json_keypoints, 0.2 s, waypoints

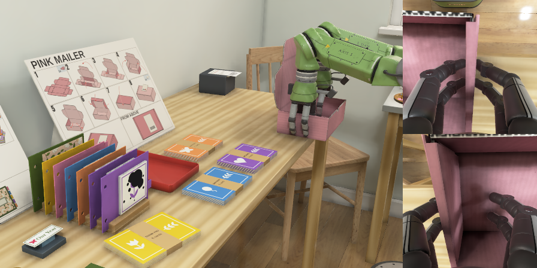R 465 -98 799, 0 -3 -100, 1 100 -3, 60, tips 19 -38 146, 18 38 147, -18 37 147, -18 -38 146. L 462 106 802, 0 0 -100, 2 100 0, 8, tips 18 12 147, 18 -12 147, -18 -12 147, -18 12 147. Base. Camera 124 1471 1278, 41 -84 -34, -89 -45 2
{"right": {"points": [464.4, -94.6, 918.7, 464.4, -138.2, 800.0, 464.9, -58.1, 797.6], "thumb": [18.6, -37.8, 146.4], "index": [18.4, 38.3, 146.5], "middle": [-18.4, 37.3, 146.6], "ring": [-18.4, -37.5, 146.4]}, "left": {"points": [462.0, 106.5, 922.3, 461.9, 120.3, 802.3, 461.4, 92.4, 802.3], "thumb": [18.2, 11.7, 146.7], "index": [18.4, -12.2, 146.9], "middle": [-18.4, -12.2, 147.0], "ring": [-18.4, 12.2, 146.7]}, "base": [0.0, 0.0, 0.000]}

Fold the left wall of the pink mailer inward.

{"right": {"points": [463.8, -94.2, 910.6, 462.9, -140.6, 792.8, 463.7, -60.1, 788.7], "thumb": [18.6, -38.0, 146.4], "index": [18.4, 38.4, 147.5], "middle": [-18.4, 36.5, 147.3], "ring": [-18.4, -37.9, 146.5]}, "left": {"points": [462.6, 106.7, 921.7, 462.4, 116.5, 801.6, 462.1, 96.5, 801.7], "thumb": [18.7, 6.3, 144.4], "index": [18.4, -3.7, 143.1], "middle": [-18.4, -3.7, 143.5], "ring": [-18.4, 3.2, 143.3]}}
